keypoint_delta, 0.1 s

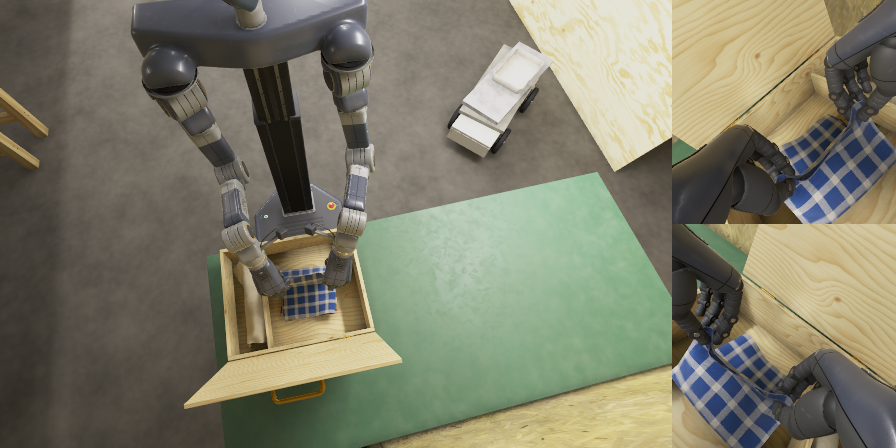R -163 1076 263, 15 98 16, 39 9 -92, 0, tips 16 43 123, 21 57 125, 4 56 125, -12 52 121, -28 54 109. L -31 1076 282, -20 97 11, 13 -9 99, 0, tips 16 -43 123, 21 -57 126, 4 -56 124, -13 -52 122, -28 -54 109. Base. Camera 2060, 0 92 39, 100 0 0

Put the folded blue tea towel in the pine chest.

R503510477498498511498500511t501516493i499489496m500495498r500500500l500500500 L503510477500498512500500513t502484493i500512495m500503499r500500500l500500500
